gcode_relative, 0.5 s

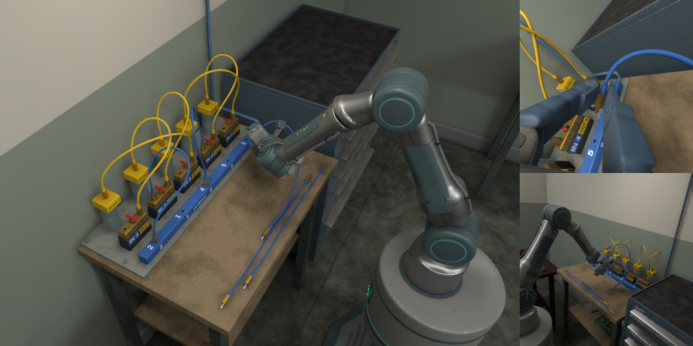R 641 -146 142, 54 -76 -37, -67 -12 -73, 12. Base. Camera 175 866 1051, 30 -65 -70, -90 -44 3

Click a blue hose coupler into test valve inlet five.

G91 G1 X54.7 Y4.6 Z-0.2 A-27.9 B17.3 C18.4 S6.8
